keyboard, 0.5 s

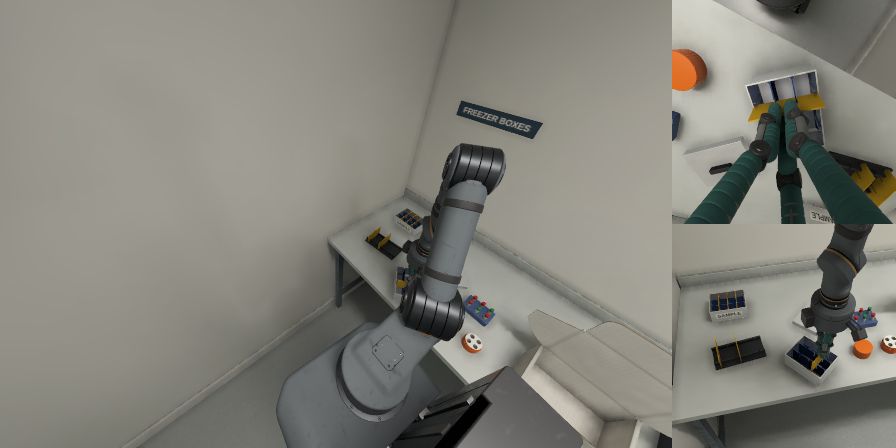R 286 756 442, 0 100 0, -96 0 -27, 6. Base. Camera 861, 0 71 71, 100 0 0

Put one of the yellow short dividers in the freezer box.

> f38 s1 x6
